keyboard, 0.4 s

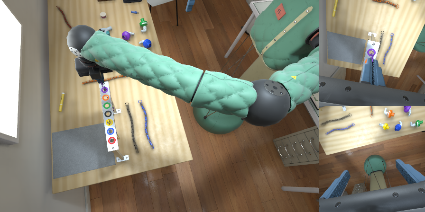R 132 476 640, 0 100 0, -22 0 98, 110. L -177 636 362, 1 100 0, 97 -1 23, 2. Camera 1069, 7 92 38, 100 -8 0

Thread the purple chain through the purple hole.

L> f47 x2
